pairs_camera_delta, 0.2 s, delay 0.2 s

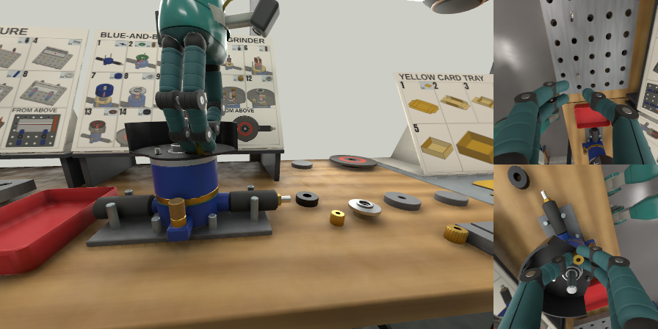R -52 -30 211, -1 98 22, -23 21 -95, 5, tips 0 -11 145, 12 9 146, -12 12 147. L -479 -80 114, 0 96 28, 7 -28 96, 19, tips 0 19 145, 12 -18 146, -12 -18 147. Base. Head -6 16. Camera 149, 0 -96 -27

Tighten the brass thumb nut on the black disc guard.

R: position x=+0 y=+0 z=-1 rotation rx=+0.0 ry=+13.5 rz=+3.8 grip=-5 thumb thumb_x=+0 thumb_y=+25 thumb_z=-14 index index_x=+0 index_y=-19 index_z=-10 middle middle_x=+0 middle_y=-23 middle_z=-10 | L: position x=+0 y=+0 z=+0 grip=+1 thumb thumb_x=+0 thumb_y=+1 thumb_z=+0 index index_x=+0 index_y=-1 index_z=+0 middle middle_x=+0 middle_y=+0 middle_z=+0 | base forward=+0 left=+0 turn_left=+0.0
